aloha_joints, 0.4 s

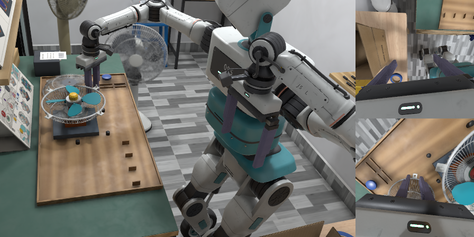R joints 103 72 -109 90 -86 83 73, 453 -462 62, 0 0 -100, 83 56 0, 32. L joints 137 66 -93 123 130 -112 64, 281 279 307, 0 0 -100, 0 -100 0, 128. Torso joints 333. Base. Camera 788 803 865, -42 -70 -58, -89 45 10
[2.388, 1.160, -1.615, 2.145, 2.262, -1.958, 1.118, 1.00, 1.793, 1.253, -1.908, 1.566, -1.499, 1.450, 1.269, 0.25, 0.333, 0.000, 0.000, 0.000]

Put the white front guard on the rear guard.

[2.388, 1.160, -1.615, 2.145, 2.262, -1.958, 1.118, 1.00, 1.713, 1.246, -1.925, 1.559, -1.522, 1.349, 1.265, 0.25, 0.333, 0.000, 0.000, 0.000]
